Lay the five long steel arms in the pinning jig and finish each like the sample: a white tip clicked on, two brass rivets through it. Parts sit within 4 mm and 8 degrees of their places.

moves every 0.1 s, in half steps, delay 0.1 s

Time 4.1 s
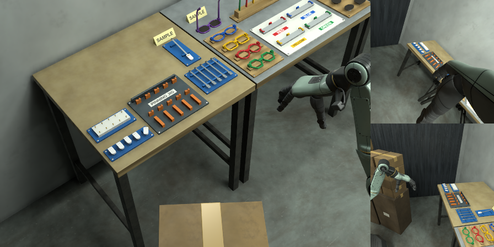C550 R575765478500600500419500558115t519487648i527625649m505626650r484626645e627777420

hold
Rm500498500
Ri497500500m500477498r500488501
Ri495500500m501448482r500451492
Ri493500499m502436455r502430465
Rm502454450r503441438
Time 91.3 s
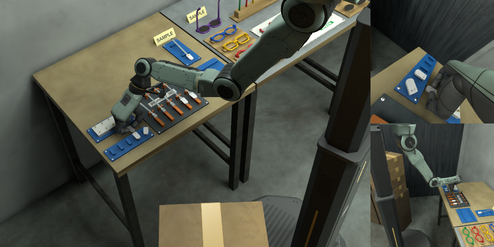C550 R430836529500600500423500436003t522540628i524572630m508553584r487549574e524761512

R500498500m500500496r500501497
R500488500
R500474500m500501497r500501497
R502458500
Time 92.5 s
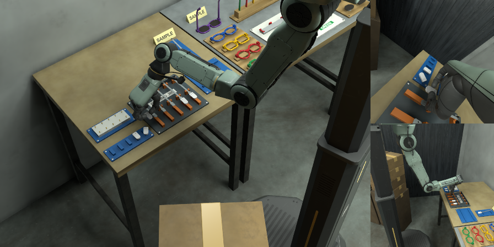C550 R448826537499600500422499438004t522540629i524572630m508554576r487551567e540768508

R587502539
R581504537500502498500
R569508530500504498500
R543514519
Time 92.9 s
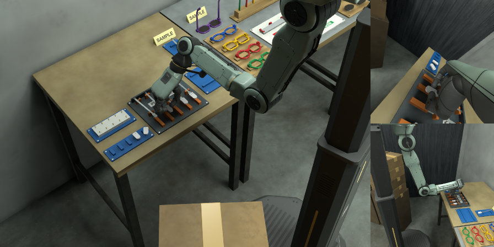C550 R469826546499600500420499441004t522540629i524572630m508554576r487551567e550771506

R520522509
R504522504
R500518502
hold
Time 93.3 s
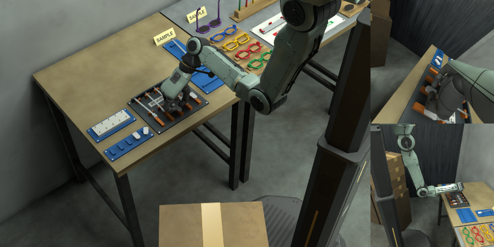C550 R475829549499600500419500442004t522540629i524572630m508554576r487551567e553772505

hold
R498502504
R496502510500502500500
R494502512
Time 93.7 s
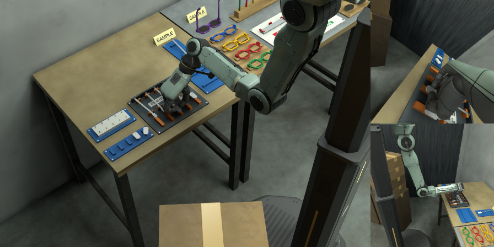C550 R475831549500600500419500442004t522540628i524572630m508554576r487551567e552771506

R492502512
R490502512
R492502510t501504499i501497499
Rt500501500i500499500
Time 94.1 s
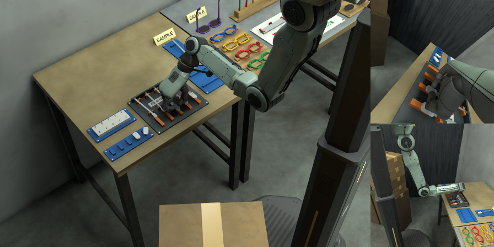C550 R473831552500600500418500442004t522540628i524572630m508554576r487551567e551771508

R498502504t500499500i500501500
R498502502
Rt500498500i500501500
Ri500501500
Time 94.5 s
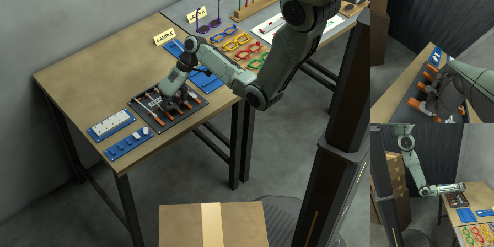C550 R473831553500600500418500442005t523539628i524573631m508554576r487551567e550771509

Rt500499500
Ri500501500m500500502r500499502
Rm500499507r500498506
Rm500500507r500499506
Rm500500507r500499507
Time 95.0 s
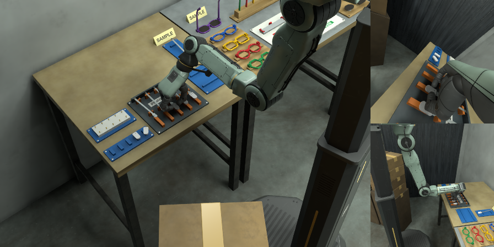C550 R473831553500600500418500442007t523538628i524574631m508553581r487550571e550771509

R500498500m500500506r500499506
R500488500m500499505r500499505
R496476496i499501500
R485472483m500500502r500500502
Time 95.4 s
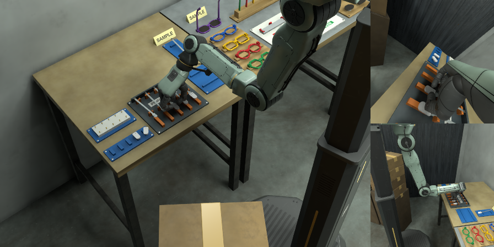C550 R473829553500600500418500442007t522538628i524574631m508552588r487549578e550771509

R469476469
R452486452
R438496440
R430500434
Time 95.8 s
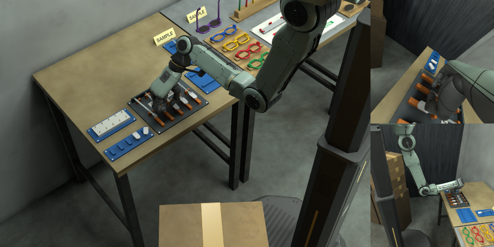C550 R464825544500600501418501442007t522538628i524575631m508552589r487549580e549771507

R428500432498498502500
R430500430
R432500432
R434500436
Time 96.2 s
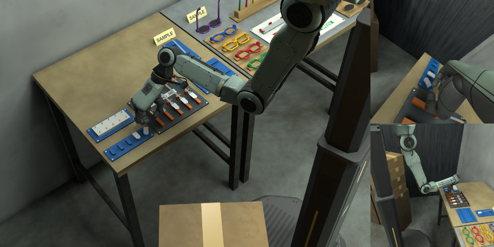C550 R449825529500600500419500441007t522538628i524575631m508552589r487549580e543770504

R440502442500498502500
R457506457
R475508475
R490506490
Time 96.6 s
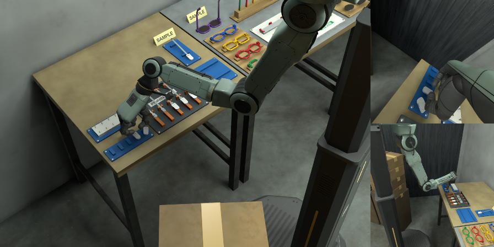C550 R438826518500600500420500441007t522538628i524575631m508552589r487549580e537768503

R498502498
hold
hold
R500512502
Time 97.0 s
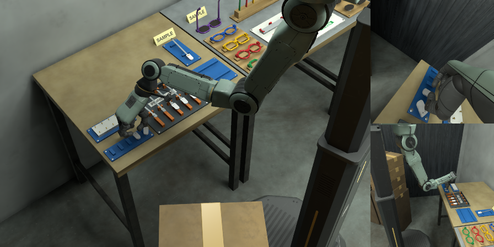C550 R437827517500600500419500441007t522538628i524575631m508552589r487549580e536768502

R500522502
R500524500
R500520500
hold
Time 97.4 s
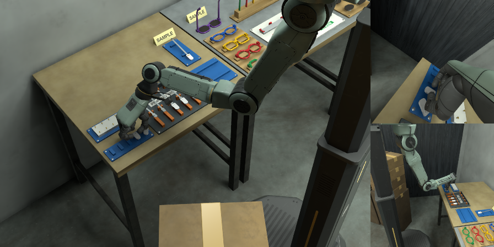C550 R437831517500600500419500441007t522538628i524575631m508552589r487549580e536768502

R500502500
hold
Rt500503500i501496500
Rt500501500i500498499
Rt500503499i501497498m500500498r500500498
